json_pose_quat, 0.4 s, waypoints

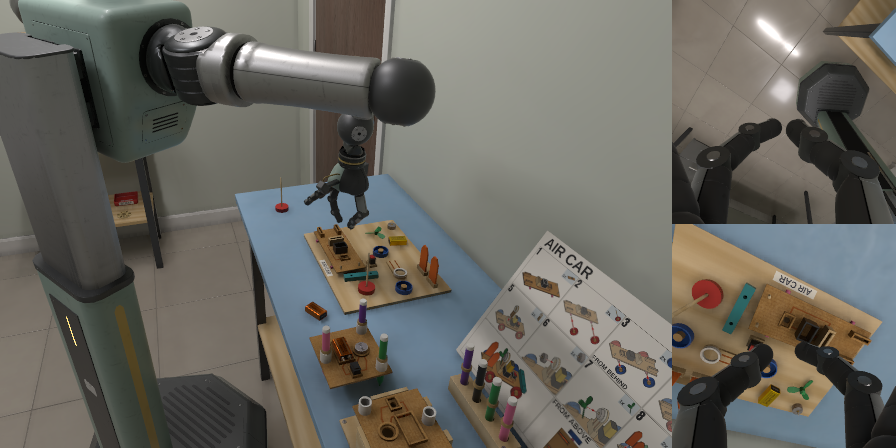R 343 -353 149, 1 8 -100, 7 99 8, 18, tips 0 -19 145, 23 102 129, 0 17 147, -23 103 129. L 375 412 397, 0 0 -100, 0 -100 0, 3, tips 0 11 145, 23 -101 131, 0 -9 146, -23 -101 131. Base. Camera -479 -930 743, 69 51 -52, 60 -80 2
{"right": {"position": [0.343, -0.353, 0.149], "rotation": [0.001, 0.036, 0.999, 0.038], "gripper": 0.018, "thumb": [0.000, -0.019, 0.145], "index": [0.023, 0.102, 0.129], "middle": [0.000, 0.017, 0.147], "ring": [-0.023, 0.103, 0.129]}, "left": {"position": [0.375, 0.412, 0.397], "rotation": [0.001, 1.000, 0.000, -0.001], "gripper": 0.003, "thumb": [0.000, 0.011, 0.145], "index": [0.023, -0.101, 0.131], "middle": [0.000, -0.009, 0.146], "ring": [-0.023, -0.101, 0.131]}, "base": [0.000, 0.000, 0.000]}

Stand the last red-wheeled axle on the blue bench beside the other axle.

{"right": {"position": [0.304, -0.454, 0.151], "rotation": [0.002, 0.037, 0.999, 0.030], "index": [0.023, 0.102, 0.130]}, "left": {"rotation": [0.000, 1.000, 0.000, -0.001], "index": [0.023, -0.103, 0.129], "middle": [0.000, -0.010, 0.147], "ring": [-0.023, -0.103, 0.129]}}
